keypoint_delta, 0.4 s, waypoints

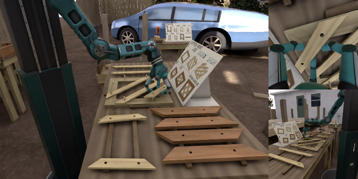R 121 425 819, -2 100 0, -74 -1 67, 47, tips 0 -33 138, 27 16 138, -27 15 138. Base. Camera 1321, -1 45 90, 100 1 0

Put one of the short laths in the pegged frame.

R500508501489500509511501489t500504499i499498499m501498499 B500500500
